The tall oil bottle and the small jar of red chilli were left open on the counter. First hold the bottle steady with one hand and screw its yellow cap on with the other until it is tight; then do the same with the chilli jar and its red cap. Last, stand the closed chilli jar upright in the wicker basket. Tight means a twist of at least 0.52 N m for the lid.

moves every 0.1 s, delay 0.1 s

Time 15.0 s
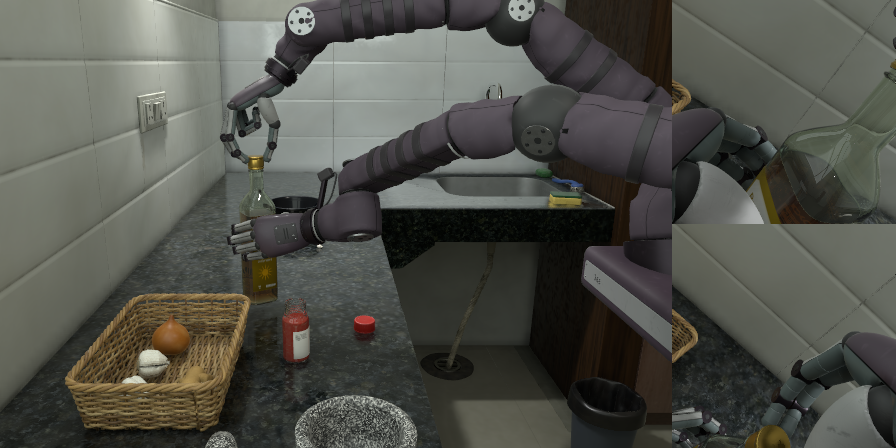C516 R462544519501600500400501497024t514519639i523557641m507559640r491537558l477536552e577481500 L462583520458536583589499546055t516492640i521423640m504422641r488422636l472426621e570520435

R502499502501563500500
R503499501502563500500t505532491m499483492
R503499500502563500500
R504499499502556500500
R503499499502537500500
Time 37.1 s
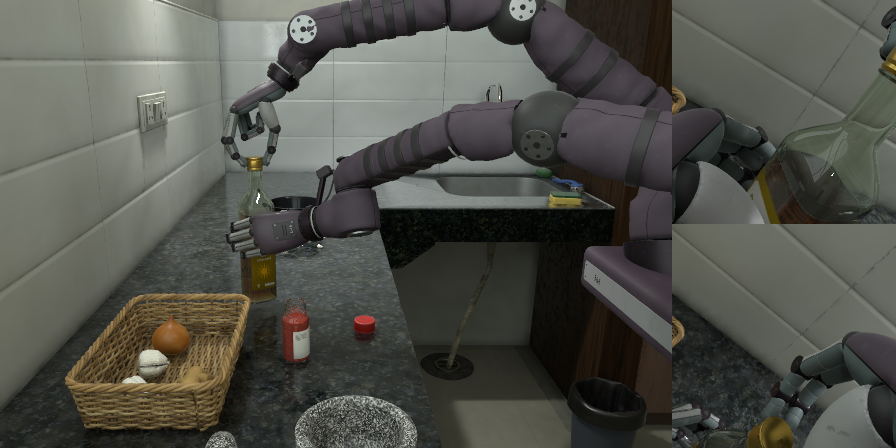C516 R462546521500600500400500497023t514523639i525562641m506561640r491535558l477535553e577482502 L462583522458539582589501546055t517492640i521422641m504422641r488422636l472427620e571522437

R502499498500520500500
R501499499500521500500
R501498499501520500500t509534488
R501498499501518500500
R502498499501517500500t512534488
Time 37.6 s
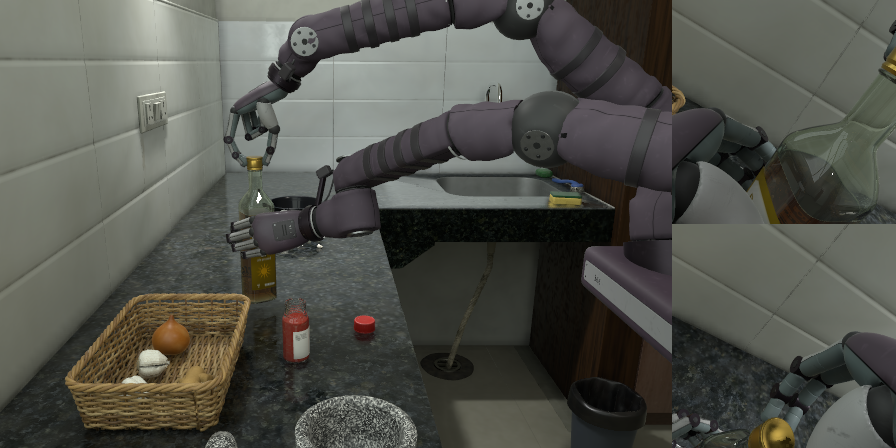C516 R462546521499600500403500524022t509524639i526561640m506562641r491537558l476535552e577480494 L462583522458539582589501545055t516492640i521422641m504422641r488422636l472427620e571522437

R502498499501516500500
R502498499500514499500t515534487m499481491
R501498499500512499500
R501499499500509499500t518534487
R501499499501507500500
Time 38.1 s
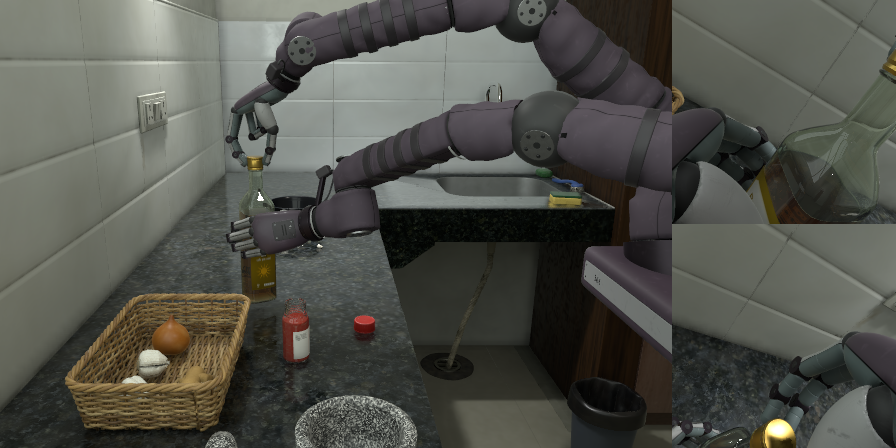C516 R462546521500600500410500543022t507524639i526559640m505562641r491537558l476535552e576481487 L462583522459539582589501545055t516492640i521423641m504422641r488422636l472427620e570522436

R502499499501506500500
R502499499500505500500t518535487i494483493
R502499500500505500500
R502498500500505500500
R501499500500505500500t519536487
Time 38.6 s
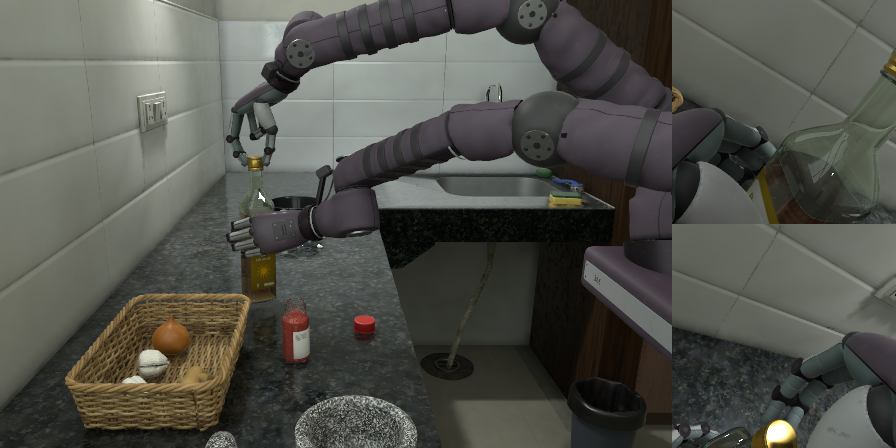C516 R462546521500600500412500548022t509524639i524559640m505562641r491537558l476535552e575482484 L462583522459539582590501544055t515492640i521423641m504422641r488422636l472427620e570522436

R501499499500505500500
R501499499500505500500
R502498499501505500500
R502498499501505500500t520536486
R502499499500505500500
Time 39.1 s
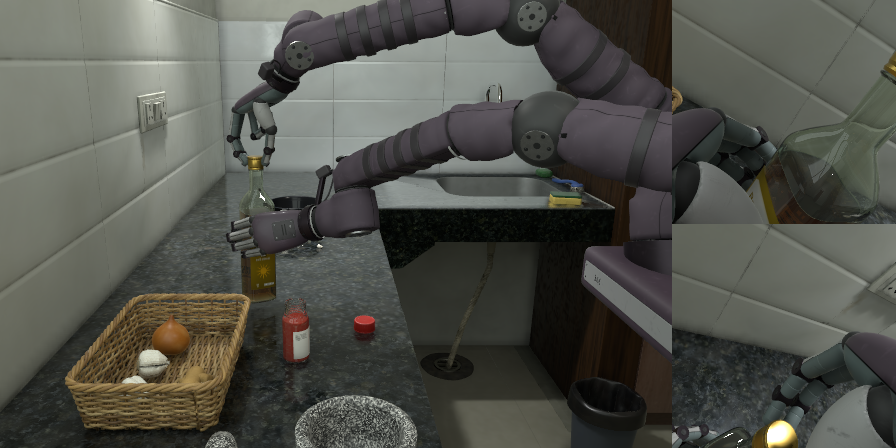C516 R462546521499600500415500552023t509523639i524559640m505563641r491537558l476535552e575483483 L462583522459539582590501544055t515492640i521423641m504422641r488422636l472427620e570522436

hold
R501499500500504500500
R502499500501504499500t501530489i498483493m501476490 L500503496
Rt489506499i500490497m501486495 Lt503463492m500511497r500505499
R502498498500503499500t488500502i500492498m500489496
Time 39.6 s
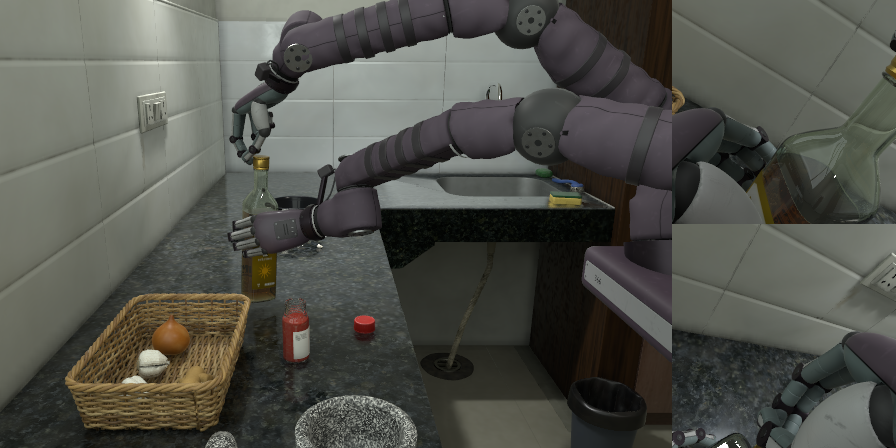C516 R462546521500600500417499556000t530552630i521550637m507552638r491537558l476535552e574484482 L462582522458539582589501545055t514494640i521424640m504423640r488423636l472427620e571521436

R502498497500502500500t486478509i502505503m499503502r500496512l501496511
Rm499503502
Rr500497508l501498508
Rt487484505r500499502
Rt488487503r500500501
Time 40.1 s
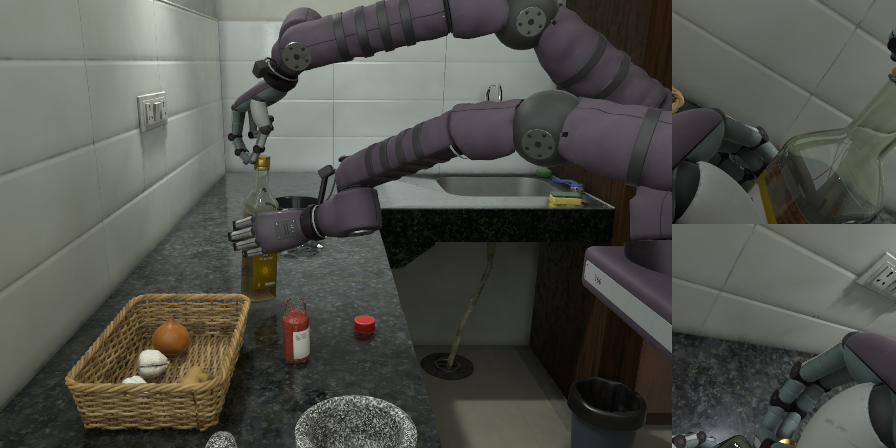C516 R462545521499600500418499558004t523537638i524554640m506557642r491532569l478531563e574484481 L462582522458540582589502545055t515494640i522425640m505424640r488423635l472427620e571522437

R501499499500500500500t488489502m500497499 L501498498500500500500
Rt487489502 L501498498
Rm500496498
Rt491493501m500498499
Rt493494501m501500500
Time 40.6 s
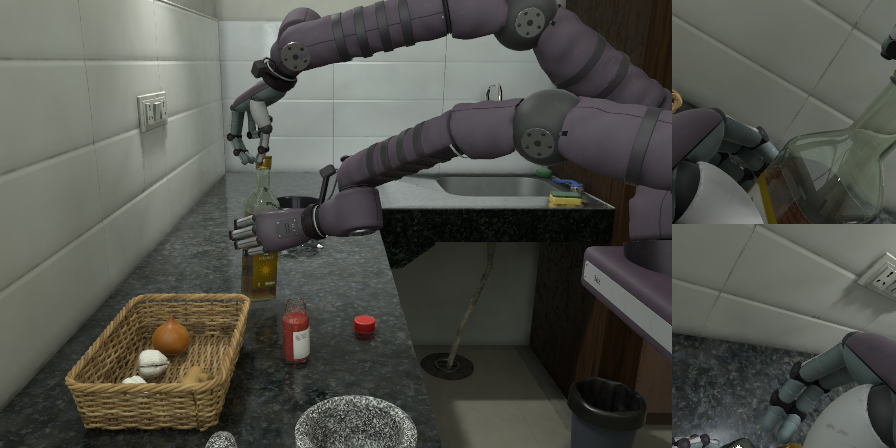C516 R461545520499600500419499558011t514528640i524554640m506554640r491532570l478531563e574484481 L463582523458540581589503545055t515494640i522425640m505424640r488423635l472427620e571522437

R503495500t494496501m500501500
R503480500
R503469500t497500500
R502471500t499503499m500498499
Rt502505499m500497499
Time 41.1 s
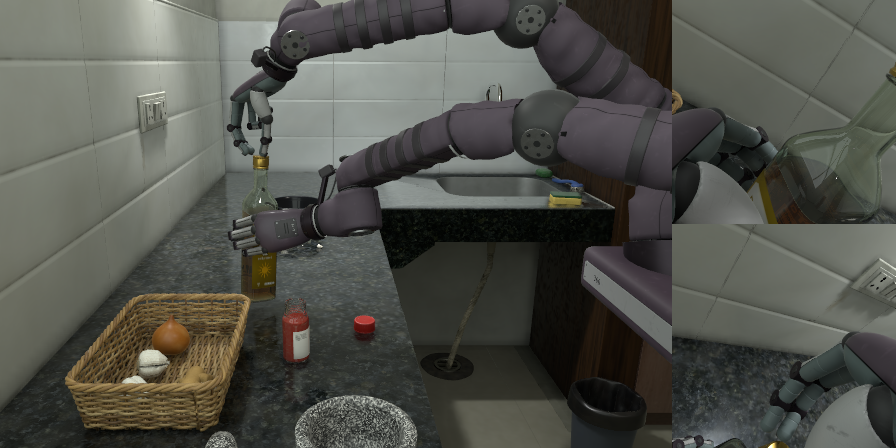C516 R462539521499600500419499558016t509524641i524554640m506555641r491532570l478531563e574483482 L462582522457540581589503546055t515493640i521424641m504423640r488423636l472427620e571522437

Rt505505499m500499500
Rt505504499
R502498498 Lt501464492i499521494
Rt502498500i500502500m500503500
R502498498500496500500t501486500i500514500m500515500 L502499498
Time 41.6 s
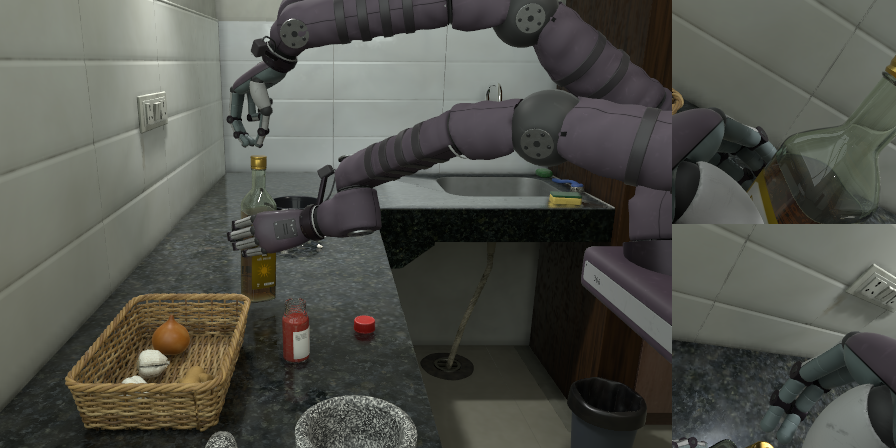C516 R462537521499600500419499558010t515530639i524554640m506554640r491532570l478531563e574483483 L462582522458540581589502545055t515493640i521423641m504423640r488423636l472427620e571522437

R502499498500490500500t500483500i500517500m500517500 L501500497501500499500
R502499499500483500500 L500501497502500498500
R502499499500478500500m500505500 L500502497
R502499500500475500500 L500502497501500498500
R502500499500473500500 L500503497501500498500
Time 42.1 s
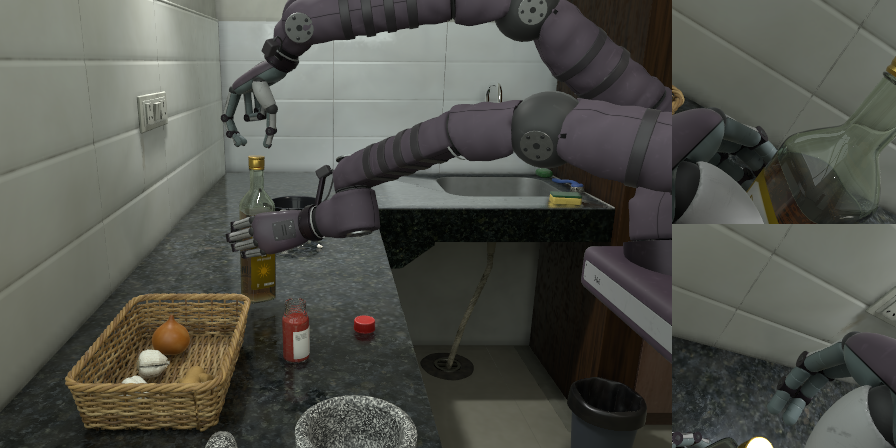C516 R462537521500600500409500541044t515512640i524572640m506572640r491532570l478531563e576481487 L462582522458539582589501545055t515493640i521423640m504423640r488422636l472427620e571522437

R502502499500474500500
R502504499500477500500
R502509499500482500500
R502514499500486500500
R501518499
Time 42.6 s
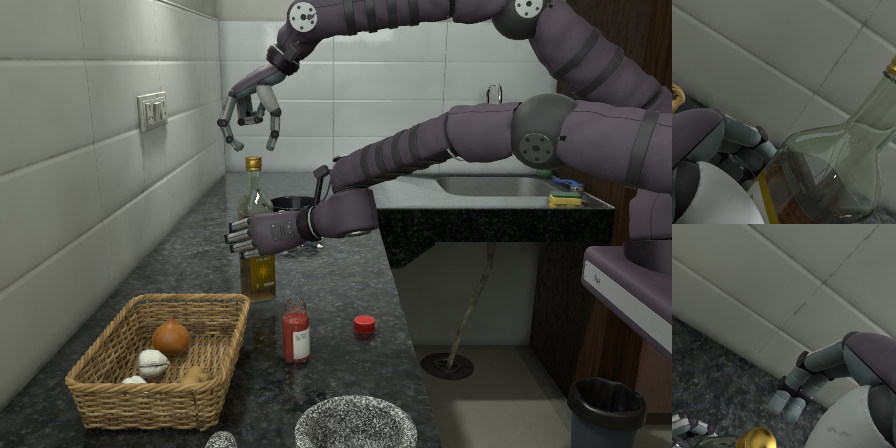C516 R462539521500600501400500509045t515512639i524572640m506572640r491532570l478531563e578480497 L461583522459539582589499545055t516493640i521423640m504423640r488423636l472427620e570523436

R501517499
R501514499
R502509499 Lt499464492i499521495
R501505499
hold
